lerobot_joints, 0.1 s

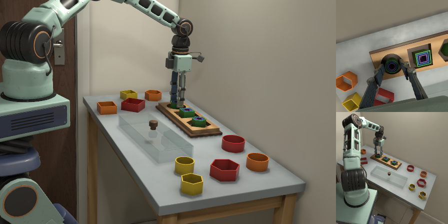R joints -26 60 -42 73 41 62 -1, 642 29 53, 0 0 -100, -34 -94 -1, 53. Torso joints 345. Base. Camera -462 -1088 522, 65 69 -31, 74 -67 6
{"j1.pos": -25.7, "j2.pos": 60.3, "j3.pos": -41.8, "j4.pos": 72.9, "j5.pos": 41.5, "j6.pos": 61.6, "j7.pos": -0.8, "grip.pos": 38, "t1.pos": 345.0, "forward.pos": 0.0, "left.pos": 0.0, "turn_left.pos": 0.0}

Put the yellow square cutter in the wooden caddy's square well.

{"j1.pos": -25.9, "j2.pos": 59.5, "j3.pos": -42.1, "j4.pos": 73.0, "j5.pos": 41.0, "j6.pos": 62.3, "j7.pos": -0.6, "grip.pos": 42, "t1.pos": 345.0, "forward.pos": -0.2, "left.pos": -0.2, "turn_left.pos": 0.0}
